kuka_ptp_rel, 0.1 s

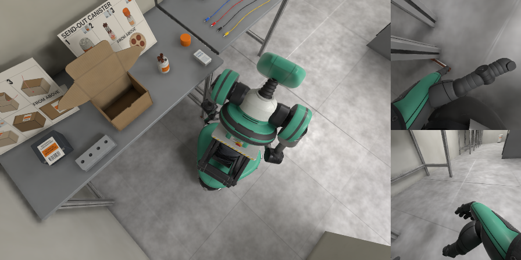R joints 3 7 -20 81 64 -9 -15, 385 -26 257, 6 66 -75, 99 -16 -6, 85, tips 15 -3 124, 21 96 126, 4 97 126, -12 97 122, -28 97 106. L joints 21 11 -20 35 19 -37 55, 196 229 79, -53 -47 -70, -36 -62 69, 96, tips 123 -7 35, 27 -144 96, 4 -147 109, -9 -33 66, -21 -39 60. Torso joints 20. Base. Camera -446 57 1846, 29 15 -94, 52 -86 2

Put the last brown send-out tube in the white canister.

R: GRIP(85.0)
L: PTP_REL {A1 1.10, A2 -0.43, A3 0.05, A4 -2.17, A5 0.37, A6 0.92, A7 -0.73}
L: GRIP(95.8)
